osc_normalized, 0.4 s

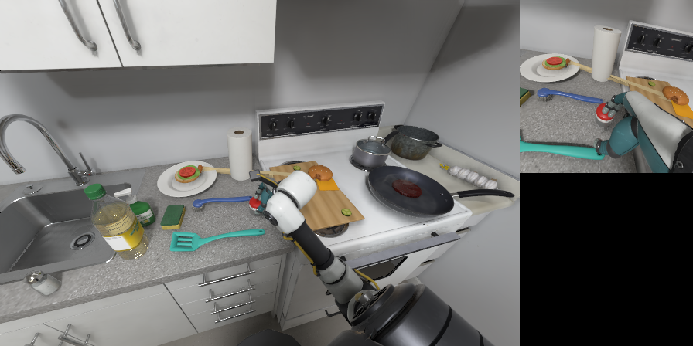R 441 -285 119, 26 35 -90, 80 -60 0, 50, tips 15 14 124, 23 79 125, 6 80 125, -10 40 66, -21 39 60. Base. Head -33 37. Camera 72 -46 590, 66 -44 -61, -54 -84 1

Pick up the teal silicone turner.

[-0.010, 0.001, 0.001, 0.000, 0.000, 0.000, -0.04, 0.000, 0.000, 0.000, 0.000, 0.000, 0.000, 0.000, 0.000, 0.000, 0.000, 0.000, 0.000, 0.000, 0.000, 0.000, -0.079, 0.183, 0.131, 0.000, 0.000]
